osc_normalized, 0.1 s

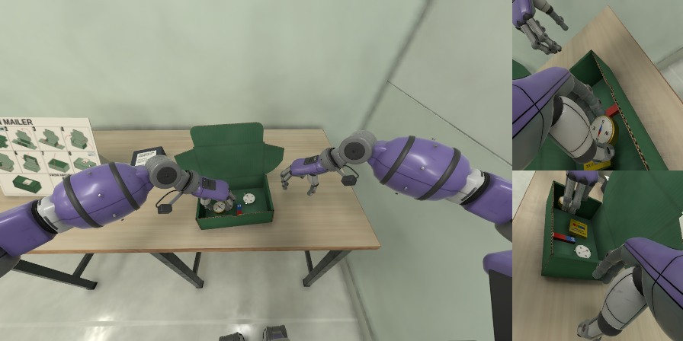R 407 -192 123, 0 0 -100, 52 86 0, 64, tips 15 7 125, 24 86 126, 6 86 125, -10 40 66. L 400 65 81, 12 0 -99, -1 100 0, 36, tips 14 -16 125, 23 -67 125, 7 -68 126, -10 -43 55. Base. Camera 88 -10 571, 68 -9 -73, -14 -99 0

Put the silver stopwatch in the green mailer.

[0.000, 0.000, 0.000, 0.000, 0.000, 0.000, -0.34, 0.000, 0.000, 0.000, 0.000, 0.000, 0.000, 0.000, 0.000, 0.000, 0.000, 0.000, 0.000, 0.000, 0.001, -0.085, 0.000, 0.000, 0.000, 0.56, 0.000, 0.000, 0.000, 0.000, 0.000, 0.000, 0.000, 0.000, 0.000, 0.000, 0.000, 0.000, 0.000, 0.000, 0.000]
